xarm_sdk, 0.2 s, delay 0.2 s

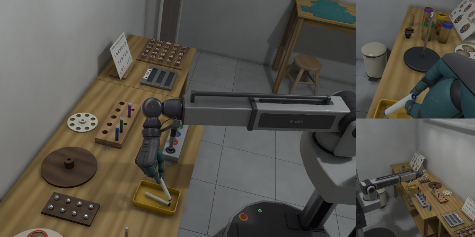R 677 198 126, -45 21 -87, 43 90 0, 0, tips 15 41 121, 16 63 122, 7 32 70, -8 28 64, -17 31 56. Camera 711 992 1021, -6 -78 -62, -99 -3 13
arm.set_servo_cartesian([676.8, 197.5, 126.0, -179.7, -29.5, 154.2])
arm.set_gripper_position(0)
arm.move_thumb(15.4, 41.2, 120.7)
arm.move_index(16.1, 63.1, 122.4)
arm.move_middle(6.8, 32.4, 70.3)
arm.move_ring(-7.7, 28.4, 64.0)
arm.move_little(-16.8, 31.0, 56.3)

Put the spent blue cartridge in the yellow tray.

arm.set_servo_cartesian([670.1, 208.4, 99.6, -179.8, -22.0, 154.2])
arm.set_gripper_position(1)
arm.move_thumb(16.5, 47.7, 117.8)
arm.move_index(16.6, 55.3, 120.3)
arm.move_middle(6.7, 32.2, 70.6)
arm.move_ring(-7.9, 28.4, 62.7)
arm.move_little(-16.5, 31.2, 57.4)
